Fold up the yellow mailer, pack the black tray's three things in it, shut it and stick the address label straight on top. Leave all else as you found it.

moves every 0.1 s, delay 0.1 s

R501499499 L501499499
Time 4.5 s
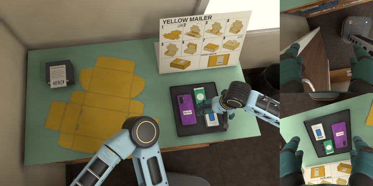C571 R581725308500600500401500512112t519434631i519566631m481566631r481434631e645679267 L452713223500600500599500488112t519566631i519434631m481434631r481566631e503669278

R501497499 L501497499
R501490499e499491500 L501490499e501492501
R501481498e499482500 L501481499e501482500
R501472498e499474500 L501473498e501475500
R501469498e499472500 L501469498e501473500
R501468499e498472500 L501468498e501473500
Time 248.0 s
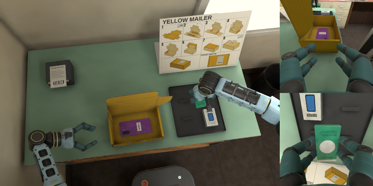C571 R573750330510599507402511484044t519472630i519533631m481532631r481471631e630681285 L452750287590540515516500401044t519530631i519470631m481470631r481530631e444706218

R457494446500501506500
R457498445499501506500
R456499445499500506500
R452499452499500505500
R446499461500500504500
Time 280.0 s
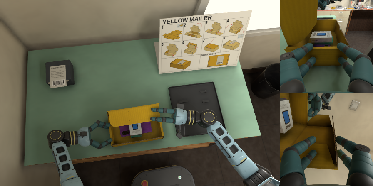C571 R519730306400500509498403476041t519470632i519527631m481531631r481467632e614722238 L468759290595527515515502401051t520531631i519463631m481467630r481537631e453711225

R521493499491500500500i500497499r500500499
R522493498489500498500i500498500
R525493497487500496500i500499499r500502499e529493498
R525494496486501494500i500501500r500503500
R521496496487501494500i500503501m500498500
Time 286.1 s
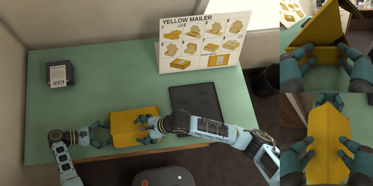C571 R505734290441581504485484598054t519465632i519535631m481535631r481462631e610706272 L468759290595527516515502401051t520531631i519464631m481468630r481538631e453710225

R499515504516500503500
R498516508510500502500r500504501
R498513509
Rr500505501
R499504504501500500500r500506500
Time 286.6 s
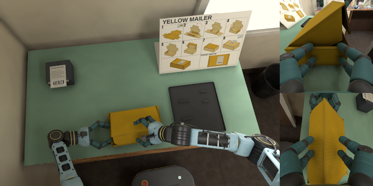C571 R505739291439576520486464592054t519465632i519535631m481535631r481461631e613709268 L468759290595528516515502401052t520531631i519463631m481467630r481538631e453710225

Rr500507500
Rr500508500
hold
Rr500508500
Rr500508499
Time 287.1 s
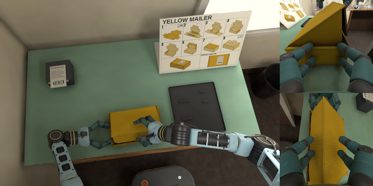C571 R505740291439576521485463592054t519465632i519535631m481535631r481463632e613709268 L468759290595527516515502401052t520531631i519463631m481467630r481538631e453710225

hold
hold
hold
hold
R499508505
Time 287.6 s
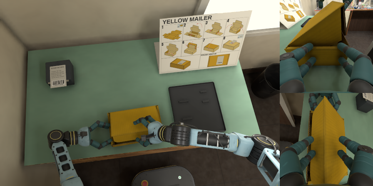C571 R505740291439576521486463592054t519465632i519535631m481535631r481466631e613709268 L468759290595527516515502401052t520531631i519463631m481467630r481538631e453710225

R499514507
R499518504501500500500
R500517499r500504500
R500514497495500499500
R501511497488500498500e497497504
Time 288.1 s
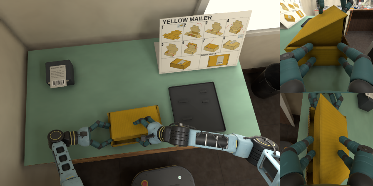C571 R505745291439576520485464592054t519465632i519535631m481535631r481466631e613710266 L468759290595527516516502401052t520531631i519463631m481467630r481538631e453710225

R500510498482500497500e494495508
R500510498479500497500
R500512499478500497500r500505500
R500512499478500497500m500497501
R500511499481500497500
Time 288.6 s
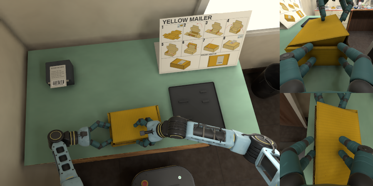C571 R505749289442581502485487598054t519465632i519535631m481537631r481466631e611709269 L468759290595527516516502401052t520532631i519463631m481467630r481538631e453711224

R500509500485500497500
Rm500496500r500499500
R500503500495500499500m500496500r500497500
hold
Rm500495500r500497500
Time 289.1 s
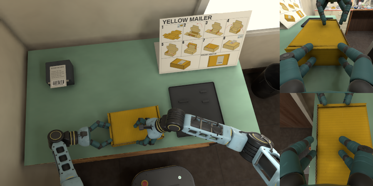C571 R505751289444582489484502599054t519465632i519535631m481537631r481467631e608708270 L468759290595527516516502401052t520532631i519463631m481467630r481538631e453711225

Rm500494500
hold
R500498498499500500500t500512500i500488500m500487500r500512500 L501503497t499494500i500515499m500514499r500482499
R501488497502500500500m500488500 L501493496t499487498i500526496m500524496r500472496
R507476501504502503500t500513500i500488500m500488500r500512500 L499479498496499504500t499480495i500536490m500534490r500464490
R520465509505505507500i500494500 L498462503495497509500t499481494i500535488m500529489r500471489
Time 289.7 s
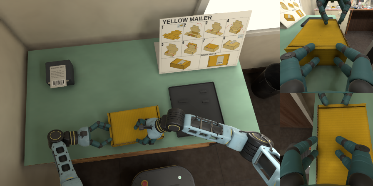C571 R505748289443582491485500599032t519477632i519525631m481526631r481476631e609708270 L468758290594529515516500401022t519520629i519482629m481487628r481515628e452711221

R535465519503507511500i500495500m500494500r500504500 L498452509495494514500t499485495i500524490m500521491r500479491
R547471529501508513500t500503499i500496499m500496499r500504499 L499452515495492518500t500506505i500487507m500485507r500514507
R545481531499507512500t500500499i500498500m500496500r500502500 L499462517495493516500t500509505i500482509
R529491522499505508500m500498500 L499477512497495510500r500513505
R513497511t500499500 L499490506t500504501i500491503
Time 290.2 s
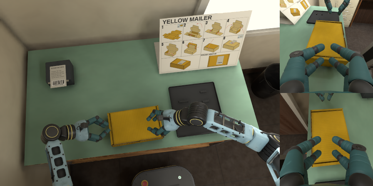C571 R519737298432573498494497600023t519481631i519520631m481521631r481480631e624706268 L467742295585548520524498403016t519518630i519486629m481484630r481516630e448710214

L499498501500499501500
Lm500499500
hold
hold
R510499506499501503500 L501494504499498504500
